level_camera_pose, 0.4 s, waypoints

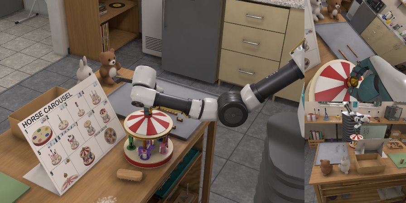R -17 848 1278, 0 100 0, 24 0 97, 22, tips 14 28 124, 24 64 125, 6 65 125, -10 43 56, -22 42 51. Base. Camera 1860, 0 54 84, 100 0 0
R496712570500600500524500597022t500500500i500500500m500500500r500500500l500500500 B500500500

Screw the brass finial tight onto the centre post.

R496712570500600500496500600039t501490500i499511500m500511500r500499502l500498504
